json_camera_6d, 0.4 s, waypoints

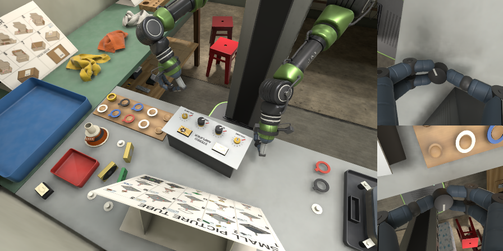R -68 -143 800, 0 56 83, -82 -48 32, 15, tips 0 -15 127, 12 17 131, -12 17 131. L 268 74 760, 5 54 84, -15 84 -52, 15, tips 0 15 128, 12 -16 130, -12 -18 131. Base. Camera 703, -4 -58 -81
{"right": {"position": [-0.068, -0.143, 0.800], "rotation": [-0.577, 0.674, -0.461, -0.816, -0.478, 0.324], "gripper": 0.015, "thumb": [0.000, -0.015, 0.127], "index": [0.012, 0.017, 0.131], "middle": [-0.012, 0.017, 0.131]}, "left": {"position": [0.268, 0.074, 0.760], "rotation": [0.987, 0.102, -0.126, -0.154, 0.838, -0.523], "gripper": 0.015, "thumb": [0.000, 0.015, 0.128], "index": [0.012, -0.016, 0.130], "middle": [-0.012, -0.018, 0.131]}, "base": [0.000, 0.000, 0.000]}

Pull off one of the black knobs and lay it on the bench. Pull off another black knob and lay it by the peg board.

{"right": {"position": [-0.081, -0.101, 0.891], "rotation": [-0.527, 0.702, -0.479, -0.850, -0.441, 0.288], "gripper": 0.000, "thumb": [0.000, -0.002, 0.121], "index": [0.012, 0.001, 0.121], "middle": [-0.012, 0.001, 0.121]}, "left": {"position": [0.270, 0.091, 0.783], "rotation": [0.987, 0.106, -0.120, -0.154, 0.836, -0.527], "gripper": 0.001, "thumb": [0.000, 0.001, 0.119], "index": [0.012, -0.002, 0.122], "middle": [-0.012, -0.002, 0.122]}, "base": [0.000, 0.000, 0.000]}
